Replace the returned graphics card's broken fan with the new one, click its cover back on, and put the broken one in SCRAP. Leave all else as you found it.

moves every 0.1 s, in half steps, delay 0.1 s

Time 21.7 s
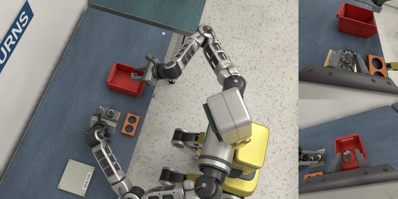C567 R503815418427564524531500595043e584797461 L478838380524559577596500471042e506821281

L501534498
R498502499 L501542496
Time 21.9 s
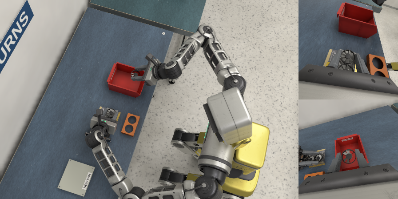C567 R503814418427564524531500595043e584797461 L478838380524558578596500471042e506822280

L501548496
L501550496
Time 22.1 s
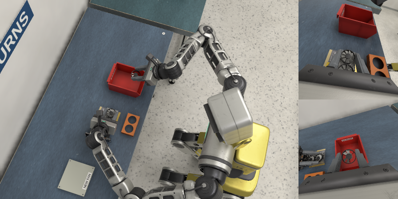C567 R503814418427564524531500595043e584797461 L478838380523556579596501471042e507822280

L501546496
L501526498
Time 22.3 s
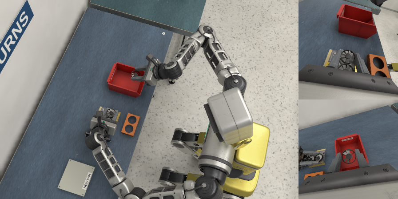C567 R503814418427564524531500595043e584797461 L478838380524556580596501470042e507823280

L500506500
L500496500
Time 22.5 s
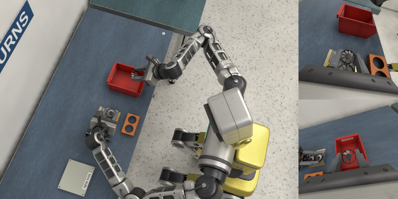C567 R503815418427564524531500595043e584798461 L478838380524556579595501470042e506822280

L500492500
L500490500
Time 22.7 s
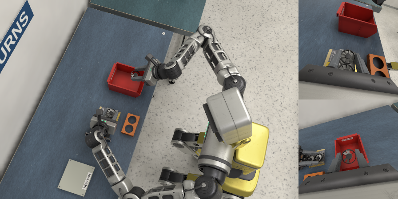C567 R503815418427564524531500595043e584798461 L478838380524559577595500470042e506821280

L498492499
hold
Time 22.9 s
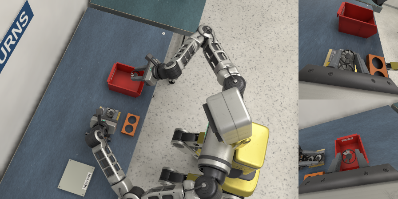C567 R503815418427564524531500595043e584798461 L478838380524559577596500471042e506821280

hold
hold
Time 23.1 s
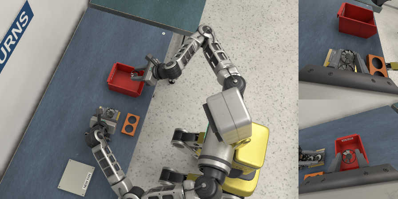C567 R503815418427564524531500595043e584797461 L478837380524559577596500471042e506821280

L500502500
L500504500500500500512
L500504500
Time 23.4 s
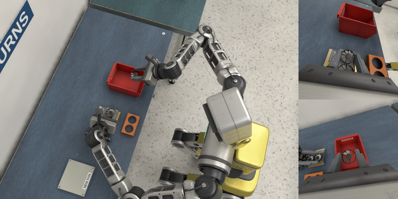C567 R503815418427564524531500595043e584797461 L478837380524559577596500471042e506821281

L500498500
L502478501
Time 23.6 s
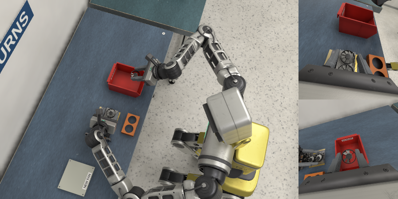C567 R503815418427564524531500595043e584797461 L478838380524559577596500471054e506821281

L506454495500500500524
L526452474498500501500
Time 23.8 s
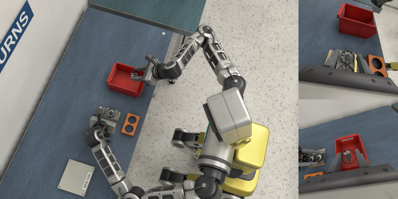C567 R503815418427564524531500595043e584797461 L478836380524559577596500471054e505820281

L553464453
L568484441496500501500
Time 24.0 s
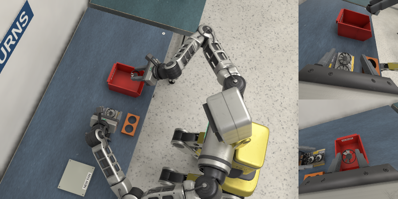C567 R503815418427564524531500595043e584797461 L479831379524559577596500471078e505818278

L570500439496502501500
L561510447
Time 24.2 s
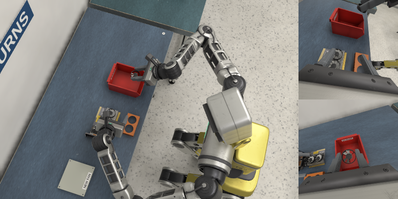C567 R503815418427564524531500595043e584797461 L487828371523561576596500471078e506818269

L547512460
L530512476
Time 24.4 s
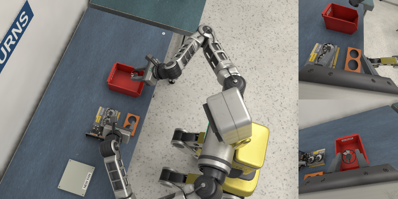C567 R503815418427564524531500595043e584797461 L494829365523562575596500471078e509819262

L517510486498500499500
L508506494
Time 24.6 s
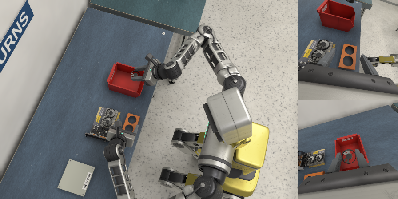C567 R503815418427564524531500595043e584797461 L498830362523562575596500470078e511820258

L503502497
hold
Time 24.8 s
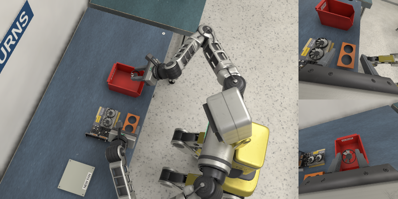C567 R503815418427564524531500595043e584797461 L499831362523562575596500471078e512820257

hold
hold
L507518519
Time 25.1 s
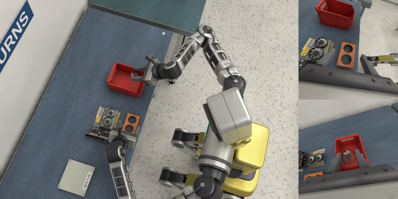C567 R503815418427564524531500595043e584797461 L499831362523562575596500471078e512820257

L513534533
L512544531
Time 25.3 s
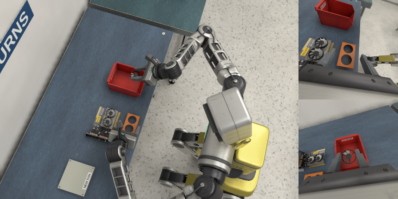C567 R503815418427564524531500595043e584797461 L500832363523562575596500470078e512821258

L507544519
L502536509
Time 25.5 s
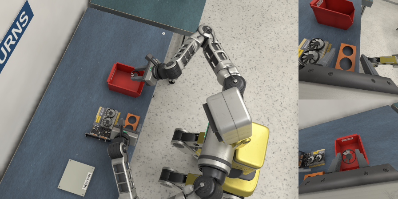C567 R503815418427564524531500595043e584797461 L501837367523562575596500470078e512823260

L499524502
L500512500
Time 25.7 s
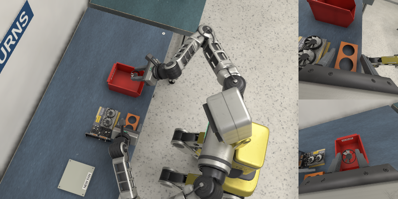C567 R503815418427564524531500595043e584797461 L501841368523562575596500470078e512825261

L500504500500502500500
hold
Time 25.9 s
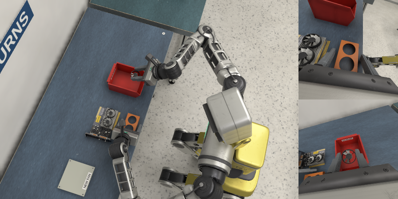C567 R503815418427564524531500595043e584797461 L501842368523562575596500470078e513825261

L500500500500500500500
hold
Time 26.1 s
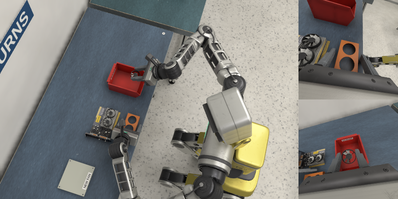C567 R503815418427564524531500595043e584797461 L501842368524562575595500470078e513825261

L500500500500500500462
hold
hold
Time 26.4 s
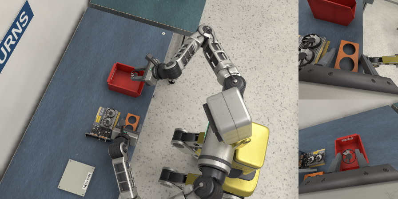C567 R503815418427564524531500595043e584797461 L501842368524562575595500470078e513825261

hold
L500486500
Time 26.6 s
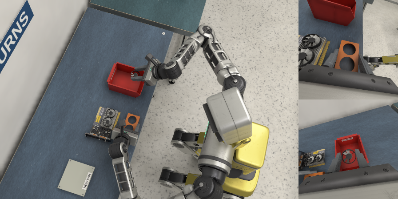C567 R503815418427564524531500595043e584797461 L501843368524562575595500470058e513825261

L500460500
L485442502
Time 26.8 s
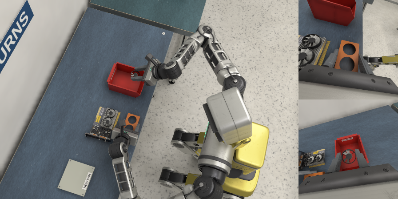C567 R503815418427564524531500595043e584797461 L501842368524562575595500470059e513825261

L456440508
L429456515498500499500
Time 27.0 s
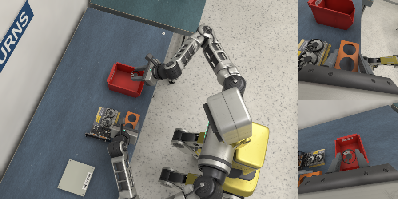C567 R503815418427564524531500595043e584797461 L500835368524562575595500470059e511822262

L411482520498498501500
L411500520
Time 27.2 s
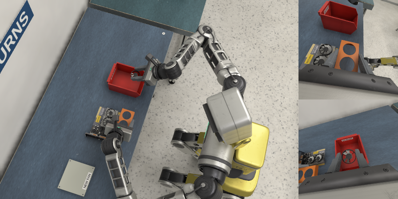C567 R503815418427564524531500595043e584797461 L492830369524563574595499470059e508819267

L427506516
L451510511
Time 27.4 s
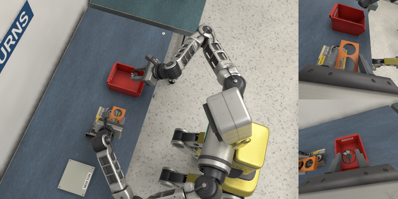C567 R503815418427564524531500595043e584797461 L482830372523563574595500470059e505817272

L476516505
L491516502
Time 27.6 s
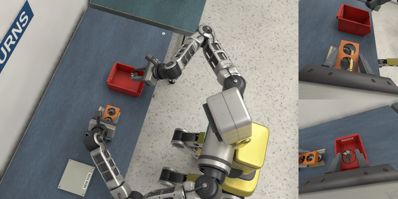C567 R503815418427564524531500595043e584797461 L477831373523563574595500470059e504816276

L498510501
L498504499
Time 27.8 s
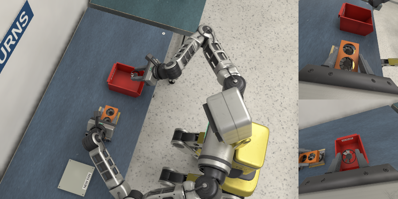C567 R503815418427564524531500595043e584797461 L476832373523563574596500470059e505817277

L500502500498500499500
hold
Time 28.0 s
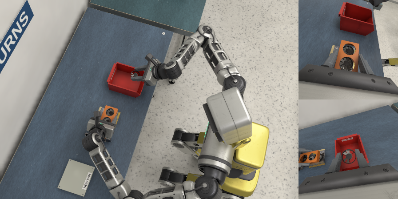C567 R503815418427564524531500595043e584797461 L475833373523563574596500470059e505817277

hold
hold
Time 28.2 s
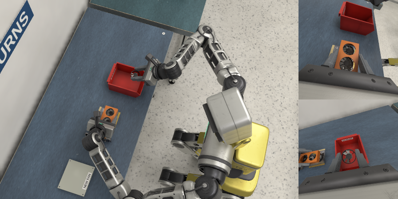C567 R503815418427564524531500595043e584797461 L475833373523564574596500471059e504817277

hold
L501504504
L503508509500498500500
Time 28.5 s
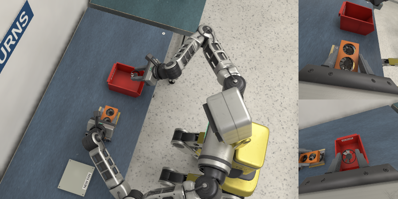C567 R503815418427564524531500595043e584797461 L475833373523564574596500471059e504817277

L505510512
L503508509
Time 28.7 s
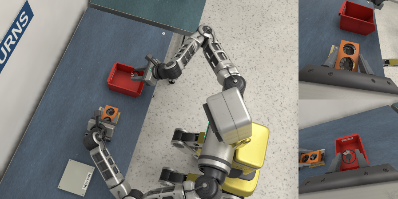C567 R503815418427564524531500595043e584797461 L476834375522564574596500471059e505817277

L501510504
L500512500
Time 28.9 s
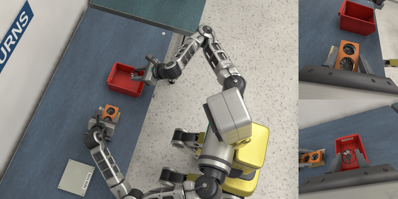C567 R503815418427564524531500595043e584797461 L476835375522564574596500471059e505818278

L500514500
L500514500
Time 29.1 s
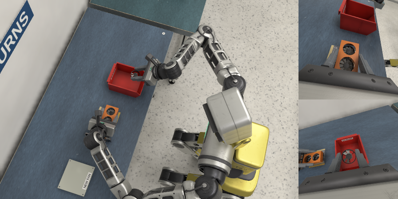C567 R503815418427564524531500595043e584797461 L476836375522564574596500471059e505818278

L501516498
L501520498
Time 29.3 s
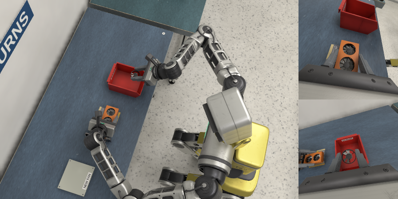C567 R503815418427564524531500595043e584797461 L476838375522564574596500471059e505819278

L501522498
L501526498
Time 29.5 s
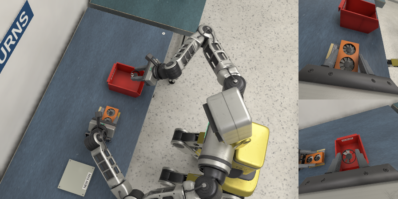C567 R503815418427564524531500595043e584797461 L476839375522563574596500471059e506820278

L501534496
L501538496
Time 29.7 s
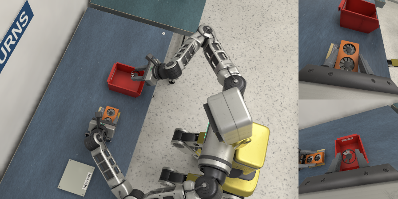C567 R503814418427564524531500595043e584797461 L476839375522563574596500471059e506820278

L501540496498500501500
L501538496
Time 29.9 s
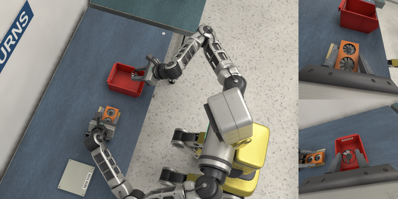C567 R503814418427564524531500595043e584797461 L476839375522562575596500471059e506820278

L501522498
L501504498
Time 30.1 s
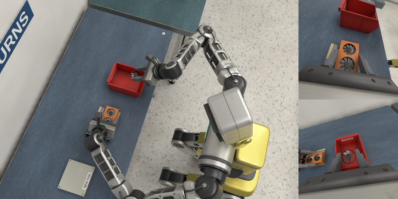C567 R503815418427564524531500595043e584797461 L476839375522562575596501471059e506820277

L500496500
L500490500
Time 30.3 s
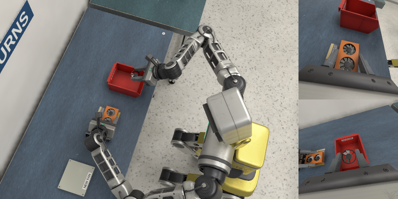C567 R503815418427564524531500595043e584798461 L476839375522562575596500471059e506820277

hold
L500492500
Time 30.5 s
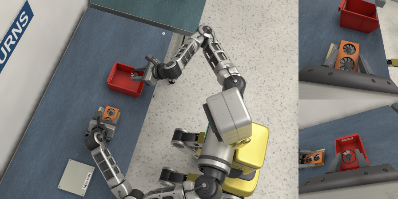C567 R503815418427564524531500595043e584798461 L476839375522564574596500472059e505820278

hold
hold
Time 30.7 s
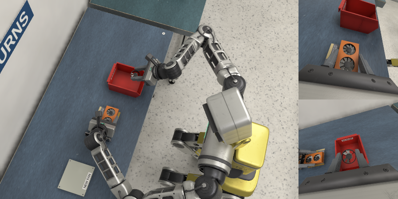C567 R503815418427564524531500595043e584797461 L476838375522564574596500471059e505819278

hold
R493520502 L500502500
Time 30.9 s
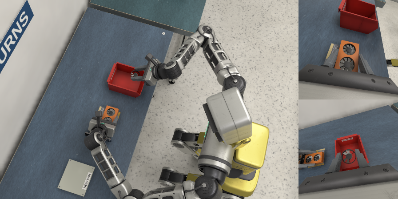C567 R503815418427564524531500595043e584797461 L476838375522564574596500471059e505819278

R486544504 L500506500500500500519
R482566505500498500500
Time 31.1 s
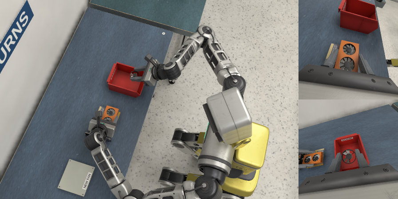C567 R502818418427565524531500595043e584798461 L476838375522564574596500471059e505819278

R481576507
R483574508e509524498
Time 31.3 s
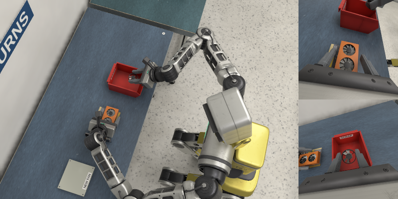C567 R500825419427565523530500595043e584801461 L476839375522564574596500471078e505819278

R489566503 L501498498
R495550503 L499482496
